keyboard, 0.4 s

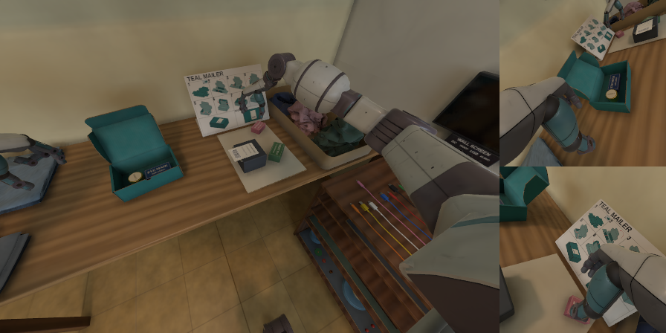R 12 448 743, -1 100 -1, -84 0 54, 78, tips 21 9 153, 30 107 154, 6 107 154. L -615 385 314, -4 100 7, -32 5 -95, 50, tips 21 -10 153, 21 -106 155, 9 -54 93. Base. Camera 591, 0 76 65, 100 0 0

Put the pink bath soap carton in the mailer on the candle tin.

R> d30 f27 w26 q2 x1
